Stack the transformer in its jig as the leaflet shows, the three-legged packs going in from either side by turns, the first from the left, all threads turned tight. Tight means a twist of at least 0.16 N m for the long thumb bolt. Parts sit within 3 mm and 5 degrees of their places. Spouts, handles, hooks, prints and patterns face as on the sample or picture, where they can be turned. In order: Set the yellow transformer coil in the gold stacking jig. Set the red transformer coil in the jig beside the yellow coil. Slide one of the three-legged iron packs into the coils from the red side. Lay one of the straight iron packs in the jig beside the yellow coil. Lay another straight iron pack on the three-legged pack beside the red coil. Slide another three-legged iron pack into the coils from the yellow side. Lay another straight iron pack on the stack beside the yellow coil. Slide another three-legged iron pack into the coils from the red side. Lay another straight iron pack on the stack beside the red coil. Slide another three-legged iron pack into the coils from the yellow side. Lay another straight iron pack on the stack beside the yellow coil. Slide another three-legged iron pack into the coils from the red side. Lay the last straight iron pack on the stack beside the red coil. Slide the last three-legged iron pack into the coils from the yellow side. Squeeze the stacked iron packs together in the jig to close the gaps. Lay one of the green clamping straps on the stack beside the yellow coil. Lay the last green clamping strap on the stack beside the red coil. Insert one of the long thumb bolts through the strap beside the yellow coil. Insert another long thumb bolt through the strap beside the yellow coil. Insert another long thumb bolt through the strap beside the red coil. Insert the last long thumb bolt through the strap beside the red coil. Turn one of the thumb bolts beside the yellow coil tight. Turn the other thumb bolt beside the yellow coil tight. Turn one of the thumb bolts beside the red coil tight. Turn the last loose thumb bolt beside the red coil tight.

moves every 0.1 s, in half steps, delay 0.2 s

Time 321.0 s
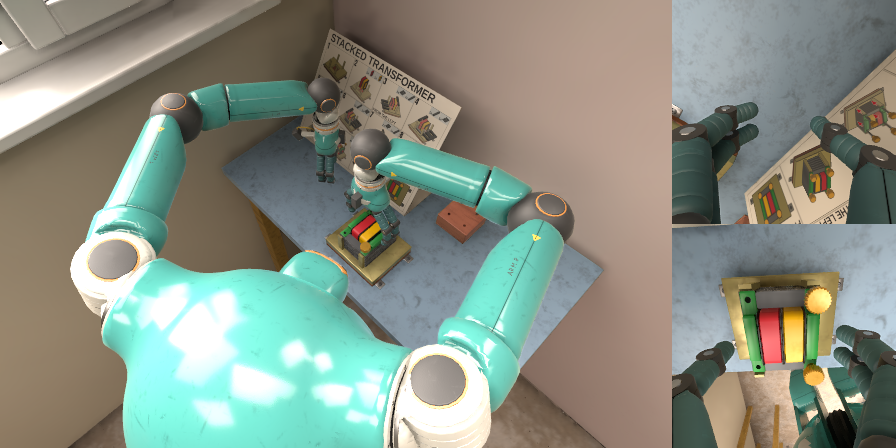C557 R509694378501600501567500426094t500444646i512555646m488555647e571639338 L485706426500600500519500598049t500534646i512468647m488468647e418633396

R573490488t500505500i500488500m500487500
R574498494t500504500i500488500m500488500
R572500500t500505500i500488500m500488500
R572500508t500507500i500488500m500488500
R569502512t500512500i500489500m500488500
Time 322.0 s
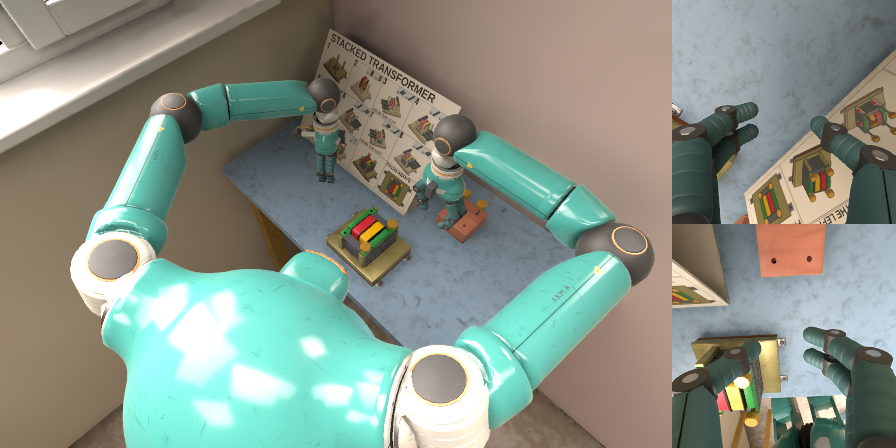C557 R546690380501600500567500426038t500471645i512525647m488526647e590633320 L485706426500600500519500598049t500534646i512468647m488468647e418633396

R551508549t500506499i500498499m500498499
R547508555t500502501i500501501m500501501
R543510559t500501500i500499500m500499500
R539510560t500504499i500496499m500496499
R533510558t500502500i500501500m500501500
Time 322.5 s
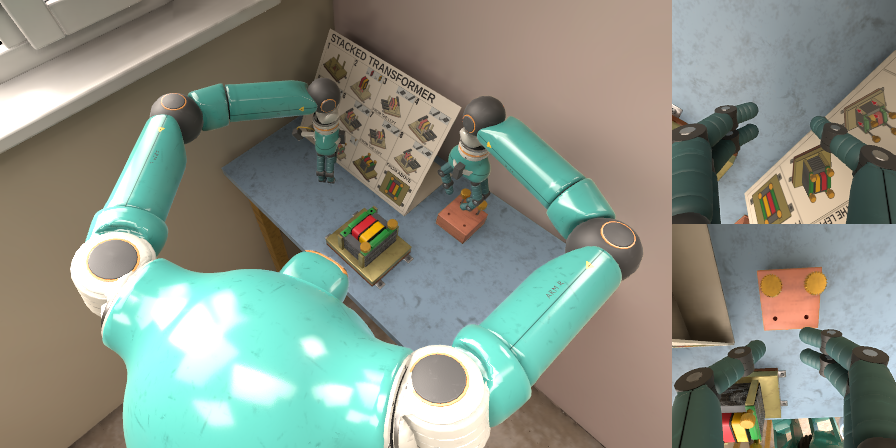C557 R561692393500600499567499426032t500474645i512523646m488523646e588634322 L485706426500600500519500598049t500534646i512468647m488468647e418633396

R520506535m500501500
hold
hold
R500500500
hold
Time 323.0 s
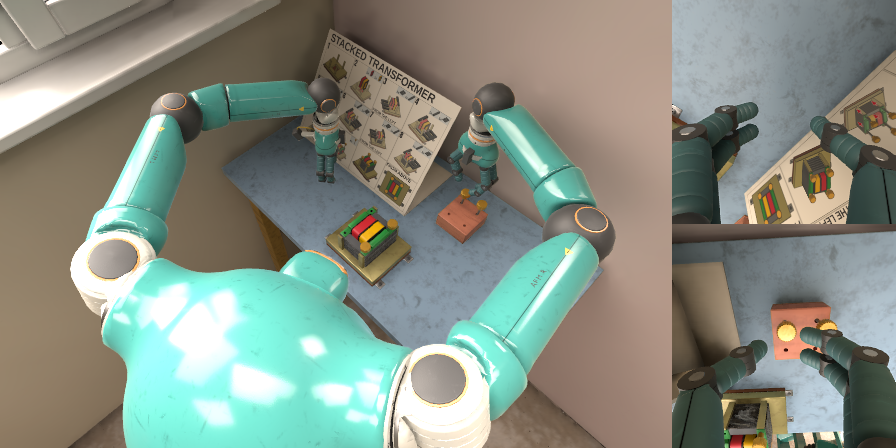C557 R566694402500600500568500426031t500475645i512523646m488523646e582636329 L485706426500600500519500598049t500534646i512468647m488468647e418633396

hold
R502518502
R502536504
R502538502500498502500
R500526502
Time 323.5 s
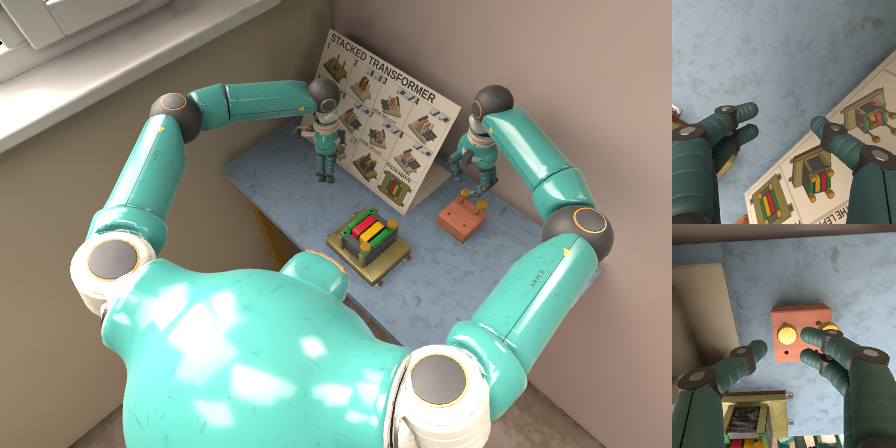C557 R566696403501600500567499426031t500475645i512523646m488523646e582636329 L485706426500600500519500598049t500534646i512468647m488468647e418633396

R500512500
hold
R500500500
Rt500504500i500495500m500496500
hold
Rt500504500
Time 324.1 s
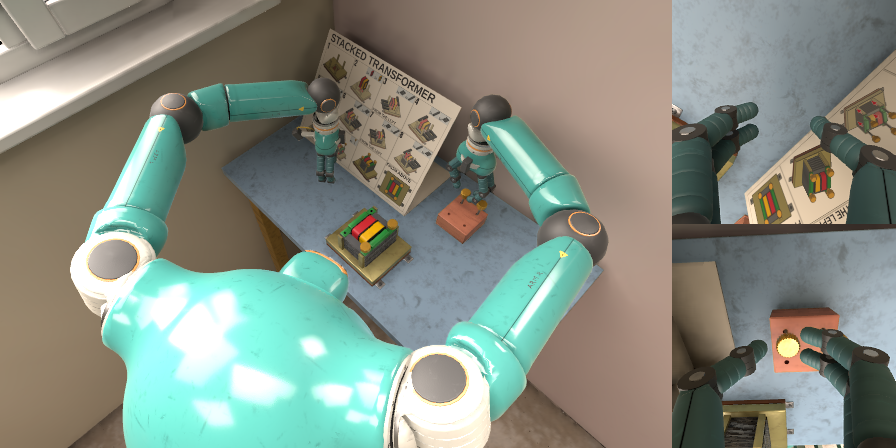C557 R567701403500600500568500427031t500476645i512523646m488523646e581639330 L485706426500600500519500598049t500534646i512468647m488468647e418633396

Rt500504500i500495500m500496500
Rt500504500i500495500m500496500
Rt500504500
Rt500504500i500495500m500496500
Rt500499500i500498500m500501500
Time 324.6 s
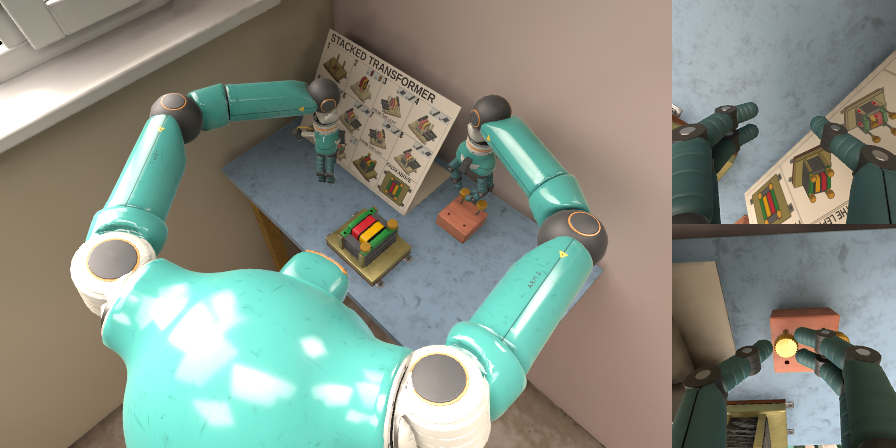C557 R567701403500600500568500427018t500482645i512516647m488517646e581639330 L485706426500600500519500598049t500534646i512468647m488468647e418633396

Rt500503499i500498499m500498499
Rt500504498i500497498
Ri500498499m500497499
Rm500498500
hold
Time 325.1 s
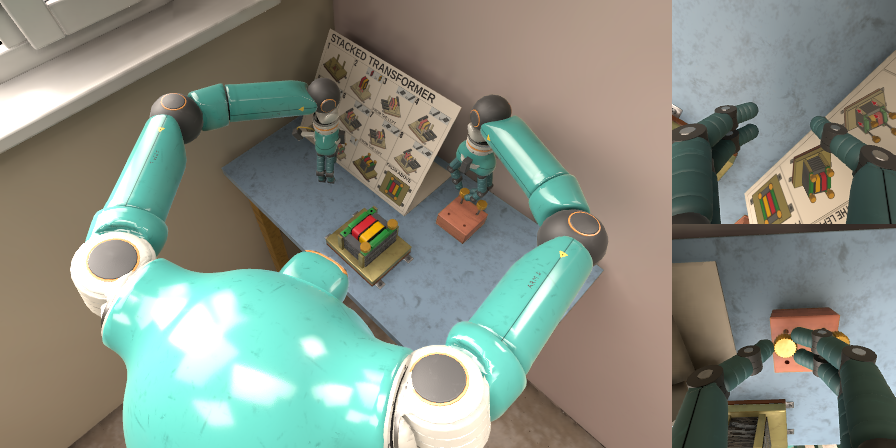C557 R567701403500600500568500427017t500482645i512515646m488517646e581639330 L485706426500600500519500598049t500534646i512468647m488468647e418633396

Rt500503499
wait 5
R498492502i500497499m500497499
R496480502
R498466502
R500454500
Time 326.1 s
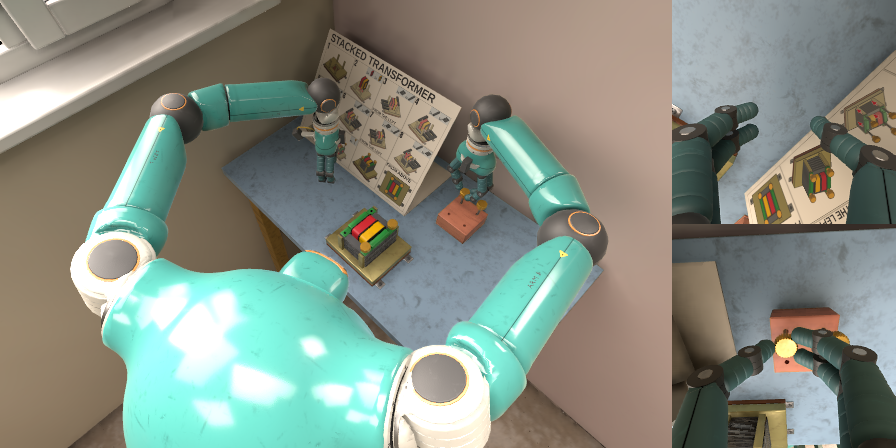C557 R566700403500600500568500427016t500483645i512515647m488517646e581638330 L485706426500600500519500598049t500534646i512468647m488468647e418633396

R498446500
R492446498
R462456494500492500500t500504499
R431470486500482500500
R411478481500476498500
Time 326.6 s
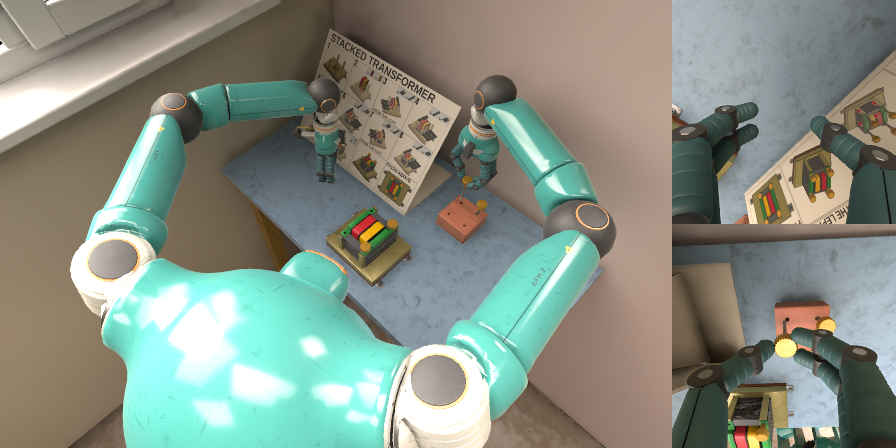C557 R564687403500600500569500427016t500483645i512515646m488517646e581632330 L485706426500600500519500598049t500534646i512468647m488468647e418633396

R405480479498476498500
R403482480498476500500
R403482480500474502500
R403484478500474500500
R403486478500476500500
